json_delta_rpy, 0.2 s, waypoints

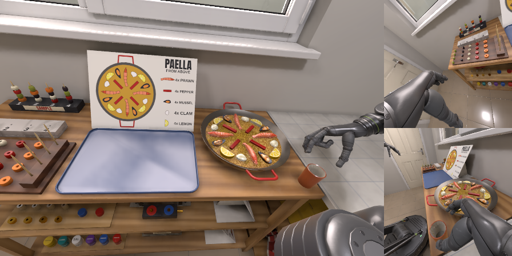R 118 -630 112, -19 63 -75, 96 29 1, 74, tips 15 2 125, 24 91 126, 6 91 125, -10 40 66, -21 39 60. L 442 398 242, 0 0 -100, -100 0 0, 96, tips 15 12 123, 21 -106 124, 4 -106 125, -13 -107 122, -28 -104 102. Base. Head -39 34. Camera 138 -57 479, 56 -52 -65, -62 -78 10

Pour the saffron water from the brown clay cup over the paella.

{"right": {"position": {"x": -10.0, "y": 0.3, "z": 40.3}, "rotation": {"roll": 0.1, "pitch": 0.1, "yaw": 0.1}, "grip": 0.78, "thumb": {"thumb_x": 0.2, "thumb_y": -0.5, "thumb_z": 0.0}, "index": {"index_x": 0.0, "index_y": 0.2, "index_z": 0.0}, "middle": {"middle_x": 0.5, "middle_y": 0.3, "middle_z": 0.0}, "ring": {"ring_x": 0.0, "ring_y": -0.1, "ring_z": -0.4}, "little": {"little_x": 0.4, "little_y": 0.1, "little_z": -0.7}}, "left": {"position": {"x": 0.1, "y": 0.0, "z": 0.0}}, "head": {"pan": 0.2, "tilt": 0.0}}
